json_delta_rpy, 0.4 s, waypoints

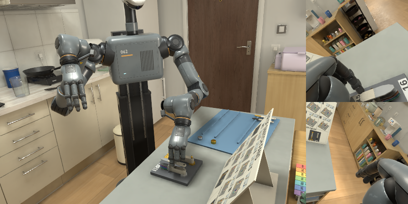R 480 -301 324, 0 1 -100, 100 0 0, 96, tips 17 -13 122, 29 106 123, 6 107 125, -18 107 121. L 605 6 66, 1 -5 -100, -84 53 -3, 3, tips 16 -32 123, 25 -59 125, 6 -44 70, -13 -40 62. Base. Camera 1334 -260 596, -91 24 -34, 28 96 -7

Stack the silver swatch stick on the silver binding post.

{"right": {"thumb": {"thumb_x": -0.1, "thumb_y": 0.1, "thumb_z": 0.0}}, "left": {"position": {"x": 0.1, "y": -3.8, "z": -8.3}, "rotation": {"roll": 0.5, "pitch": 0.3, "yaw": 0.5}, "grip": 0.00, "thumb": {"thumb_x": 1.3, "thumb_y": -5.4, "thumb_z": -1.2}, "index": {"index_x": 0.0, "index_y": 5.5, "index_z": -1.6}, "middle": {"middle_x": 0.0, "middle_y": 0.0, "middle_z": -0.1}, "ring": {"ring_x": 0.1, "ring_y": 0.0, "ring_z": -0.1}}, "base": {"forward": 0.0, "left": 0.2, "turn_left": 0.0}}
